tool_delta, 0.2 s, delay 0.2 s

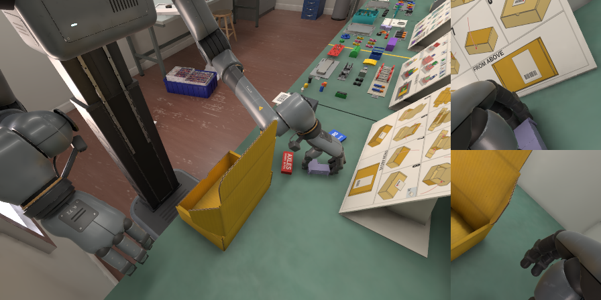R -210 394 145, 0 100 0, 89 0 -46, 63, tips 17 7 124, 27 86 125, 6 86 125, -16 86 121. L 260 529 397, 3 100 -2, -98 3 22, 59, tips 17 0 123, 26 -76 125, 6 -75 125, -15 -76 121. Base. Camera 1347, -5 73 68, 100 6 0

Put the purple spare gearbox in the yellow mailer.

R500500500t500499500i500500500m500500500r500500500 L496528429499497509483t500485501i499506499m500503499r501505500 B500500500
